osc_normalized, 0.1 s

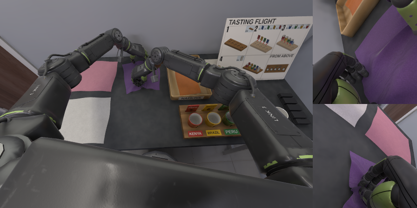R 495 173 15, 9 1 -100, -12 99 0, 0, tips 16 49 120, 21 59 125, 4 56 123, -13 54 122, -28 56 109. L 669 225 18, 29 13 -95, -32 95 3, 49, tips 14 -14 124, 21 -78 126, 4 -79 125, -12 -79 122, -27 -81 109. Base. Head 10 60. Camera 89 14 538, 49 9 -87, 17 -98 0

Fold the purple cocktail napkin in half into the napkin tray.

[0.000, 0.001, 0.014, 0.000, 0.000, 0.000, 1.00, 0.002, 0.000, 0.006, 0.000, 0.000, 0.000, 0.000, 0.000, 0.000, 0.000, 0.000, 0.000, 0.000, 0.000, 0.000, 0.000, 0.000, 0.000, 0.000, 0.000, 0.000, -0.04, 0.000, 0.000, 0.000, 0.000, 0.000, 0.000, 0.000, 0.000, 0.000, 0.000, 0.000, 0.000, 0.000, 0.000, 0.000, 0.000, 0.000, 0.000, 0.000, 0.000]
